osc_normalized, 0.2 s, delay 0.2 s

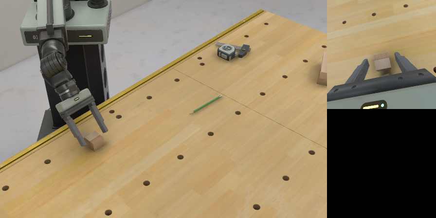R 710 214 42, 45 45 -78, 71 -71 0, 78. Camera 1838 432 1058, -78 1 -63, 2 100 -1

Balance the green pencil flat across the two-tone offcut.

[-0.093, 0.189, 0.020, 0.027, -0.021, 0.193, -0.42]
